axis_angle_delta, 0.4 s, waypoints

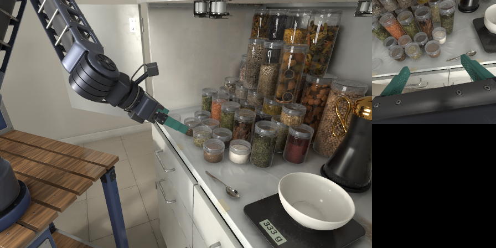R 584 202 183, 52 59 -62, 76 -65 1, 110. Camera 818 -293 453, -33 83 -46, 93 37 0

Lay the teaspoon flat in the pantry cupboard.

position: 2.6 0.1 -2.7; rotation: -0.66 -0.08 0.74 19.3; gripper: 9.0
